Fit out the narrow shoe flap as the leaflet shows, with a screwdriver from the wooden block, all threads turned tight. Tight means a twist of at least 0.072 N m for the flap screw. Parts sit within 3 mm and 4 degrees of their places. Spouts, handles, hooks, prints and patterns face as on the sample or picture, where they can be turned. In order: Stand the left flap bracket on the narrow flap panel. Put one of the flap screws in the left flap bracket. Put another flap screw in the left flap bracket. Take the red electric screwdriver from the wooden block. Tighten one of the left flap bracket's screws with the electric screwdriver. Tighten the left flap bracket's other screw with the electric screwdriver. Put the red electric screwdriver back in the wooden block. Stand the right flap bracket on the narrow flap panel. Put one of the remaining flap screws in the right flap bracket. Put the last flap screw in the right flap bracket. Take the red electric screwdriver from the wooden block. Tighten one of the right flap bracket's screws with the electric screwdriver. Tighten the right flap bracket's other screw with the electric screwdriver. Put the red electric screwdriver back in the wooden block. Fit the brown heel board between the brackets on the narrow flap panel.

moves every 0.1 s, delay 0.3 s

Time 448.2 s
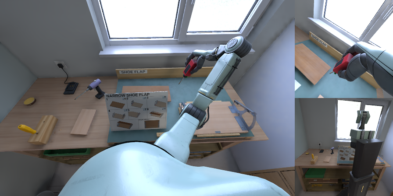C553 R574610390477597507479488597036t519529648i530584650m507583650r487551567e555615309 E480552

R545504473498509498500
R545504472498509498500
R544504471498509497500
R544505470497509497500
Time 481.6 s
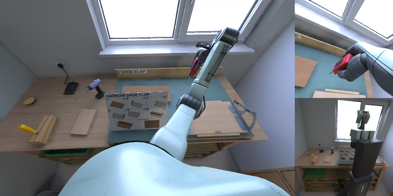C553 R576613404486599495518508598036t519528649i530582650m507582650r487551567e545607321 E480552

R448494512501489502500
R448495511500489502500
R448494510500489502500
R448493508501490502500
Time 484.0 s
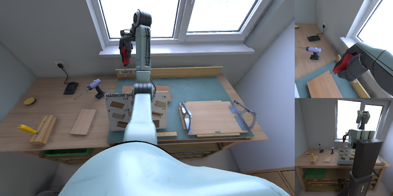C553 R466602416484598487445502583036t519528649i530582650m507582650r487551567e496604337 E480552

R445494489501490500500
R447495487501490501500
R449495486501491501500
R450495484501491501500
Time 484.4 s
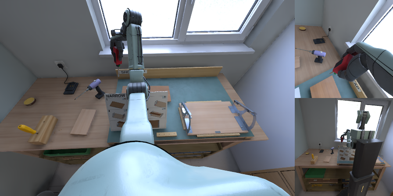C553 R447600412486598487435501576036t519528649i530582650m507582650r487551567e484602337 E480552

R449496483501490501500
R449496482501490500500
R450497481500491500500
R452498479500491500500
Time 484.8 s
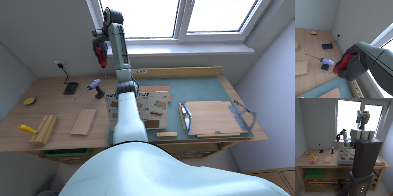C553 R424599406487598486424499565036t519528649i530582650m507582650r487551567e471600335 E480552

R452498478501491500500
R452499477502491500500t503538487
R452500476501490500500
R453502475501490500500
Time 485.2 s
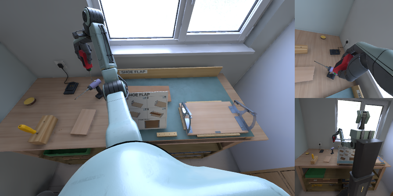C553 R402598397490598485415500553036t519528649i530582650m507582650r487551567e459597332 E480552

R454502474501491500500
R455503473501491500500
R455504471502491500500
R455507470502491500500
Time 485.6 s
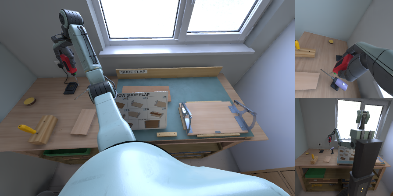C553 R380599387493599486408500540036t519528649i530582650m507582650r487551567e447594327 E480552

R456509470502491500500
R458510470502491500500
R459511469502491500500
R460513468502492500500
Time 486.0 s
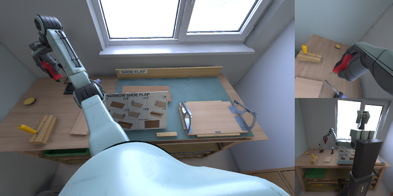C553 R360602374496599487403500526036t519528649i530582650m507582650r487551567e435592320 E480552

R461516468503492500500
R463519468503492500500
R464521468503492500500
R466524469504492500500
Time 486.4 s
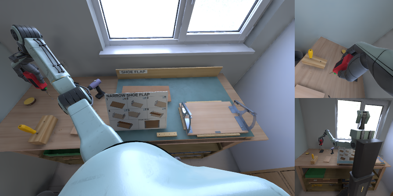C553 R341609361499599490401500513036t519528649i530582650m507582650r487551567e426590312 E480552

R468526469504492500500
R472528471504493500500
R477527475504494500500
R485525482503495500500
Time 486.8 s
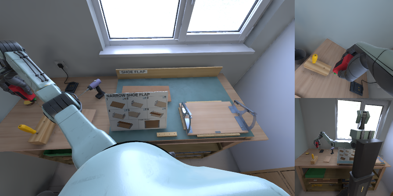C553 R325620347501600495400501500036t519528649i530582650m507582650r487551567e418590303 E480552

R491521490502497500500
R497517496
R500513499
R501508500
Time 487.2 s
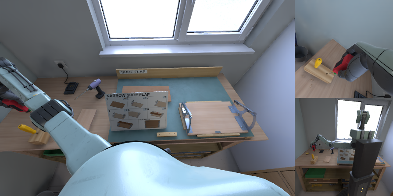C552 R316632337503600500400503491036t519528649i530582650m507582650r487551567e414591298 E480552

hold
hold
hold
hold
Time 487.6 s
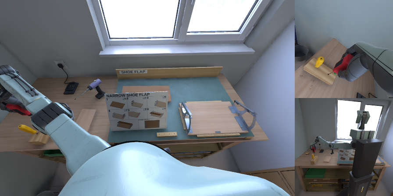C553 R315637337502600501400502491036t519528649i530582650m507582650r487551567e415593297 E480552

hold
hold
R501499500
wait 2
R501498500
hold
R501499500
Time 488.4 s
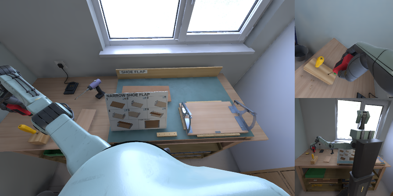C553 R316637337502600501400502491036t519528649i530582650m507582650r487551567e415593297 E480552

R501502500500502500500
R502506500500503501500
R502509500500503501500
R501511500
R500511500500501500500
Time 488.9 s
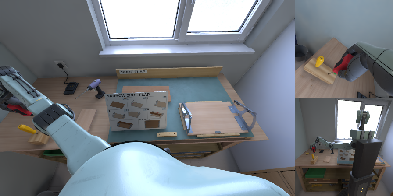C553 R316639337502600501400502493036t519528649i530582650m507582650r487551567e416596297 E480552

R501512500
R501515500
R501517500
R500517500
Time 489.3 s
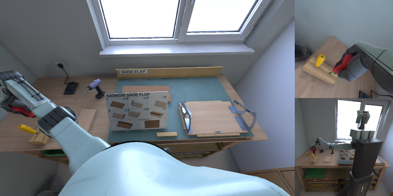C553 R316645337501600500400502496036t519528649i530582650m507582650r487551567e416599296 E480552

R501518499
R501516499
R501513500
R501507500
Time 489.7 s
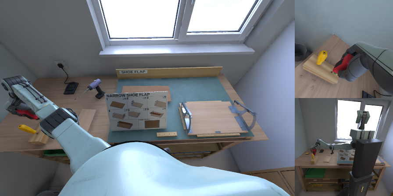C553 R316653337501600500400501496036t519528649i530582650m507582650r487551567e417601295 E480552

R501501500
R501498500500500500500
hold
R501499500t503530492i499486497m500486495
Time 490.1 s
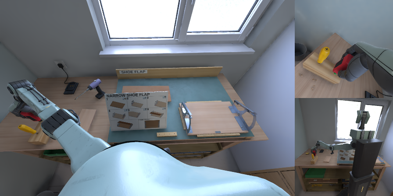C553 R316657337501600500400501496036t519528649i530582650m507582650r487551567e417601295 E480552

Rt501510498i500495499m500495498
Rt500499500i500501500m499500500
Rm500501500
Ri500501500
Rt500500499i500501500m500501500
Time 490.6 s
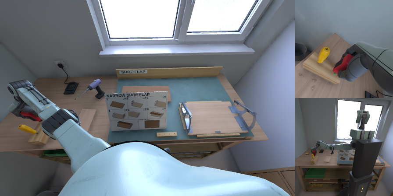C553 R316657337501600500400501496038t519526649i531583650m508583650r487551567e417602295 E480552

Rt500498500i500503500m500503500
Rt500494500i500507500m500507500r500499503
R500500500t500492500i500510500m500510500r500499506
Rt500491500i500511500m500511500r500499506
Rt501491500i500511500m500510500r500499507
Ri500507500r500499506
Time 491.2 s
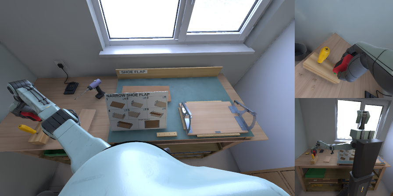C553 R316657337501600500400501496048t519522649i531589650m508589650r487551569e417601296 E480552

Ri500503500m501503500r500498505
Rt500499500r500499503
hold
hold
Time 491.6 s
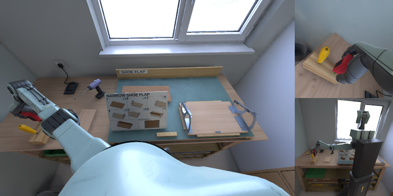C553 R316657337501600500400501496070t520512649i531601650m508600650r487549578e417601296 E480552

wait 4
R500490500
R500481500
R500476500
R500475500
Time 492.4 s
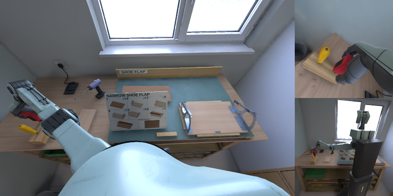C553 R316657337501600500400502496070t520511649i531601650m508600650r487548579e417601296 E480552

R500474500
R501475500
R501475500
R500475500
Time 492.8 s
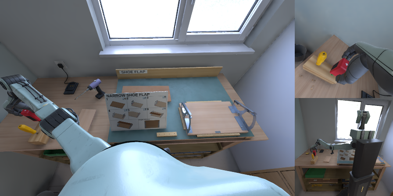C552 R316646337501600500400501496070t519511649i531601650m508600650r487548579e416599296 E480552

R500478500499502500500
R501483501498504500500
R505490506496508499500
R509494513494512499500
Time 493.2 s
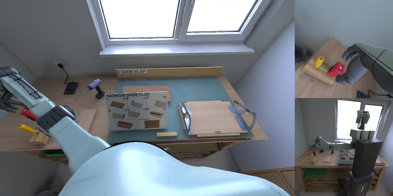C553 R316635337501600500400501496070t519511649i531601650m508600650r487548579e415596297 E480552

R515497520492514499500
R520499526492515498500
R524501530493515498500
R526501532493515498500
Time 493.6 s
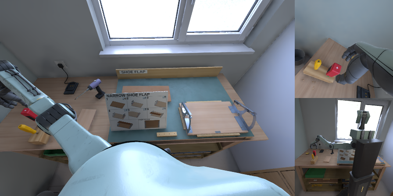C552 R319631341502600493401502510070t520511649i531601650m508600650r487548580e417596300 E480552

R528502532493516498500
R528501532493516498500
R528501531494516498500
R528500531494516499500
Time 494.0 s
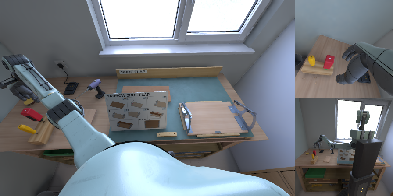C553 R330631354501598481406507533070t519511649i531601650m508600650r487548580e423597306 E480552

R529502530493516499500
R530502530494516499500
R530501529494516499500
R531501529494515499500
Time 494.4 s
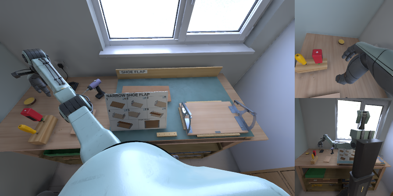C552 R342631367497596471417514555070t519511649i531601650m508600650r487548580e430599313 E480552

R531501529494516499500
R531502528494516499500
R529502525495514499500
R525501521496512499500
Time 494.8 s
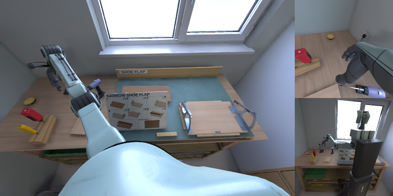C553 R356632380489592463433521572070t519511649i531601650m508600650r487548580e438600319 E480552

R518500515497509499500
R512500510498506499500
R506500504499503500500
hold
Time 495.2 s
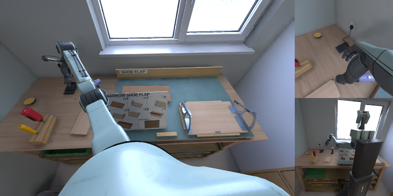C553 R368633390482589459450528582070t519511649i531601650m508600650r487548580e443600322 E480552

hold
hold
hold
hold
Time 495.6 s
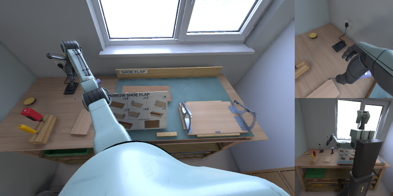C553 R370633392480589458453529584070t519511649i531601650m508600650r487548580e444600323 E480552

R500496500
R500490500e499489500
R500483500e500481500
R500478500e500477500
R501475499e499477501
R500473500e499476501
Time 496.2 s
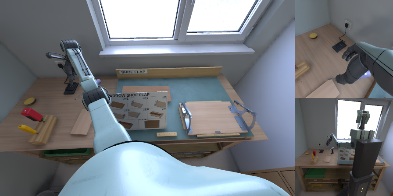C553 R370632392480589458453529584070t519511649i531601650m508600650r487548580e444598323 E480552

R500476500e499477501
R500479500e500478500
R500479500e500478500
R500478500e500478500
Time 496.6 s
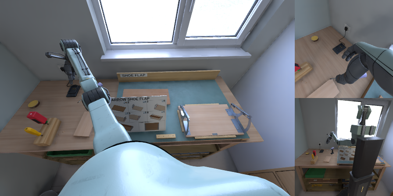C553 R370631392480589458453529584070t519511649i531601650m508600650r487548580e444598323 E480552

R500479500e500479500
R500480500e500480500
R500481500e500481500
R500481500e500481500
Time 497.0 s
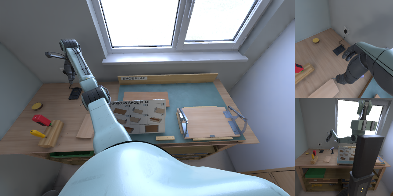C553 R370631392480589458453529584070t519511649i531601650m508600650r487548580e444598323 E480552

R501484500e500482499
R501490500e500486499
hold
hold
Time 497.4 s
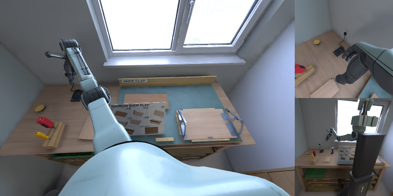C553 R370631392480589458453529584070t519511649i531601650m508600650r487548580e444598323 E480552

hold
hold
hold
R500499499 B499500500
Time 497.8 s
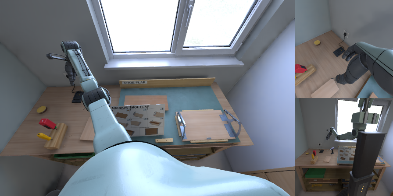C553 R370633392480589458453529583070t519511649i531601650m508600650r487548580e444600323 E480552

B493500501
B483500503
B472500505
B463500506
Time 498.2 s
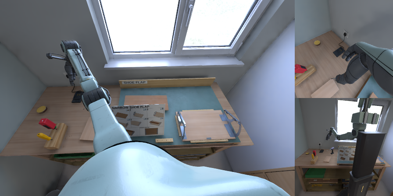C553 R370633392480589458453529584070t519511649i531601650m508600650r487548580e444600322 E480552

B455500507
B449500508
B445499509
B443499510
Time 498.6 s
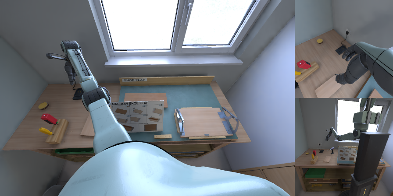C553 R370633392480589458453529583070t519511649i531601650m508600650r487548580e445600320 E480552

B444499508
B446500507
B449500507
B455500507
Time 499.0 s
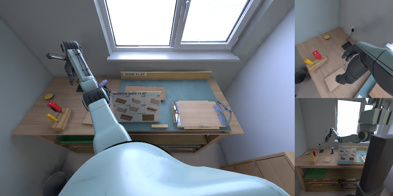C553 R370633392480589458453529583070t519511649i531601650m508600650r487548580e445600320 E480552

B463500507
B472500505
B482500503
B493500502
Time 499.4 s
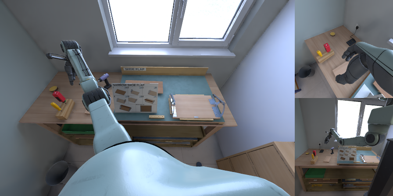C552 R370632392480589459453528584070t519511649i531601650m508600650r487548580e444600322 E480552

B502500505
B510500514
B517500526
R497501500 B524501536
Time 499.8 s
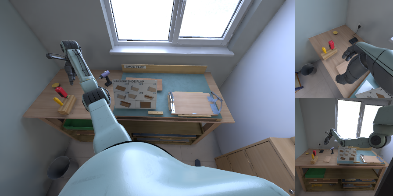C552 R370632392480589459453528584070t519511649i531601650m508600650r487548580e443600324 E480552

B529501545
R497501500 B534501551
B537502556
R499500500 B539502560
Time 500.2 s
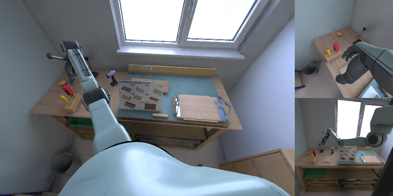C552 R369632392480589458453529584070t519511649i531601650m508600650r487548580e441600324 E480552

B539502560
B538502558
B535502555
B531502549
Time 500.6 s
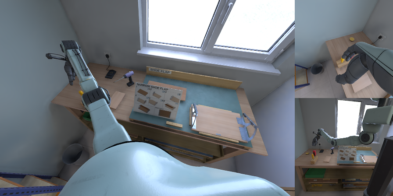C553 R369633391480589458453529584070t519511649i531601650m508600650r487548580e440600323 E480552

R502499499 B527501541
R502498499500500500500 B521501531
B514501522
R502499499 B507500512
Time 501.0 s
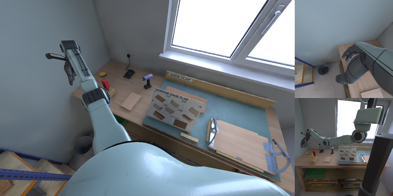C553 R369633391481589458453529583070t520511649i531601650m508600650r487548580e442600323 E480552

R503499499
hold
hold
hold
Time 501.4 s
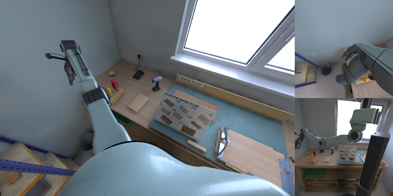C553 R370633391481589458453529583070t519511649i531601650m508600650r487548580e445599323 E480552

hold
E497500
E481501
E452502
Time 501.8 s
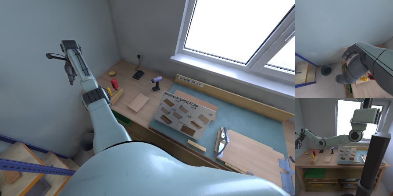C553 R370633392481589458453529583070t519511649i531601650m508600650r487548580e444600323 E480552

E419503
E390504
E371505
E367505
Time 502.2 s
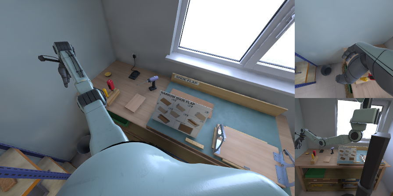C553 R352632375486589456444529577070t519511649i531601650m508600650r487548580e433599316 E473553

E376505
E399504
E433503
hold
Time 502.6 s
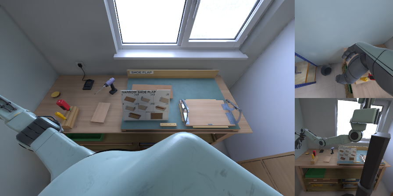C554 R298632276511589455412529536070t519511649i531601650m508600650r487548580e399599269 E442554

hold
hold
hold
hold
